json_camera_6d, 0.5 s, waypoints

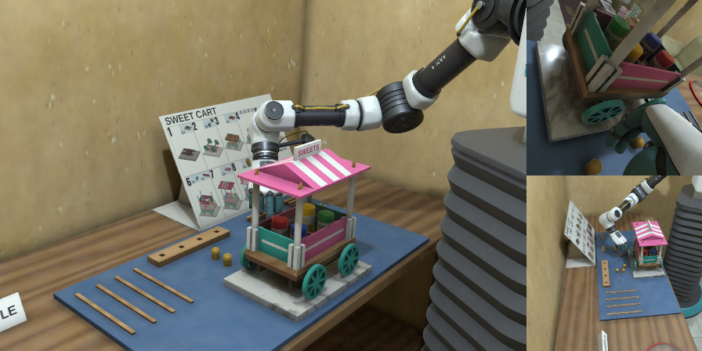R 19 103 1309, -4 94 34, 7 34 -94, 36, tips 15 22 124, 24 72 126, 6 72 125, -10 40 66, -21 39 60. Base. Camera 617, 3 -94 -34
{"arm": {"position": [0.019, 0.103, 1.309], "rotation": [0.997, 0.010, 0.077, 0.069, 0.345, -0.936], "gripper": 0.036, "thumb": [0.015, 0.022, 0.124], "index": [0.024, 0.072, 0.126], "middle": [0.006, 0.072, 0.125], "ring": [-0.010, 0.040, 0.066], "little": [-0.021, 0.039, 0.060]}, "base": [0.000, 0.000, 0.000]}

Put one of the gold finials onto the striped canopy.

{"arm": {"position": [0.018, 0.145, 1.323], "rotation": [0.997, 0.010, 0.077, 0.069, 0.344, -0.936], "gripper": 0.025, "thumb": [0.015, 0.028, 0.124], "index": [0.024, 0.067, 0.125], "middle": [0.006, 0.067, 0.125], "ring": [-0.010, 0.040, 0.066], "little": [-0.021, 0.039, 0.059]}, "base": [0.000, 0.000, 0.000]}
